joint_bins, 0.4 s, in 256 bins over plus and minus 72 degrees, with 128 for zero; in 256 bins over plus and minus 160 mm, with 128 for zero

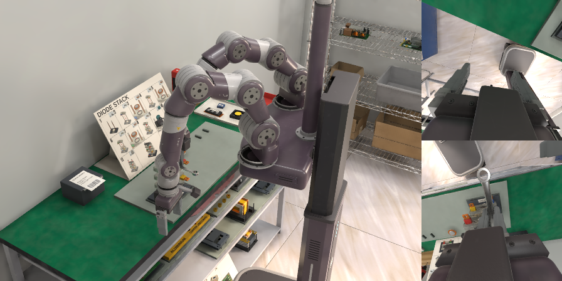R joints -53 43 13 79 1 44 -117, 348 195 210, 0 1 -100, 19 98 1, 13. L joints 43 20 42 106 0 12 -43, 279 398 139, 0 0 -100, 0 -100 0, 94. Torso joints 832. Base. Camera -354 1568 1324, 32 -77 -55, -92 -39 0

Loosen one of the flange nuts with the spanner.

130 123 131 134 128 124 101 0 128 128 128 128 128 128 128 255 128 128 128 128
